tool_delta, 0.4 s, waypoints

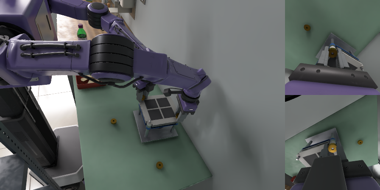R 235 547 421, -1 100 0, 9 0 -100, 27. L 68 547 517, 0 100 0, 78 0 62, 27. Base. Camera 696, 9 71 69, 99 -13 0

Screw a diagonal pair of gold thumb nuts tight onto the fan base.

R500499499501500614473 L500500500500500614473 B500500500
